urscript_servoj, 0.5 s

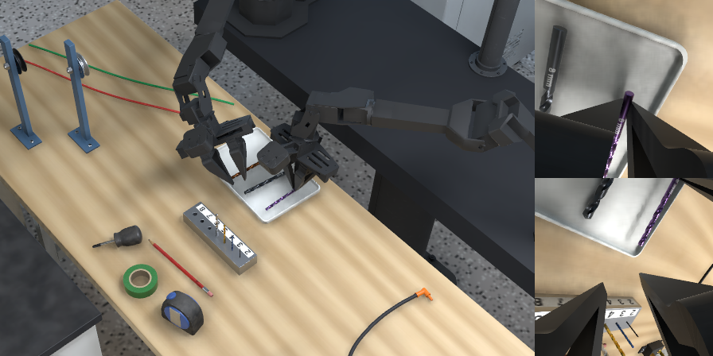R joints 32 42 58 37 65 -24, 507 -54 82, -4 62 -79, -69 55 47, 24. L joints 57 48 49 -9 78 59, 404 4 29, 17 1 -99, -1 100 0, 5. Camera 1212 763 1383, -44 -46 -77, -75 66 3
servoj([0.5660, 0.7321, 1.0118, 0.6454, 1.1316, -0.4105]) # right
rq_move(161) # right
servoj([0.9867, 0.8346, 0.8603, -0.1493, 1.3580, 1.0238]) # left
rq_move(237) # left

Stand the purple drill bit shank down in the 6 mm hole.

servoj([0.5133, 0.8134, 0.9323, 0.7962, 1.3119, -0.3044]) # right
servoj([1.0164, 0.7504, 1.0029, -0.3485, 1.0968, 1.0512]) # left
rq_move(255) # left
